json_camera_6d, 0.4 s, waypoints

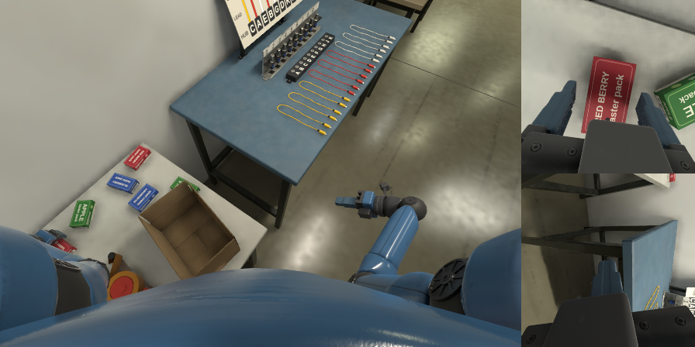R 285 101 864, -75 -3 67, -52 -60 -61, 0. L -746 258 851, -35 26 90, 51 -76 41, 80. Base. Head 0 61. Camera 1702, 0 -48 -88
{"right": {"position": [0.285, 0.101, 0.864], "rotation": [-0.416, 0.799, -0.435, -0.521, -0.601, -0.606], "gripper": 0.000}, "left": {"position": [-0.746, 0.258, 0.851], "rotation": [-0.788, -0.601, -0.133, 0.508, -0.757, 0.411], "gripper": 0.080}, "base": [0.000, 0.000, 0.000], "head": [0.000, 1.071]}

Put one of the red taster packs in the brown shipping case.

{"right": {"position": [0.285, 0.101, 0.864], "rotation": [-0.416, 0.799, -0.435, -0.521, -0.601, -0.606], "gripper": 0.000}, "left": {"position": [-0.745, 0.272, 0.877], "rotation": [-0.784, -0.607, -0.130, 0.516, -0.753, 0.409], "gripper": 0.046}, "base": [0.000, 0.000, 0.000], "head": [0.002, 1.070]}
